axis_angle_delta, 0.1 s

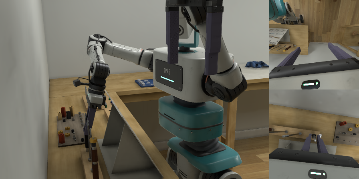R 445 -143 131, 26 -5 -96, -19 -98 0, 25. L 383 485 508, 0 0 -100, 0 100 0, 128. Base. Camera 770 1033 635, -41 -87 -27, -90 43 -2

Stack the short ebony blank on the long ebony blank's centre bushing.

right position: 0.0 0.0 0.3; rotation: 0.85 0.48 -0.20 0.1
base: 0.0 0.0 0.0
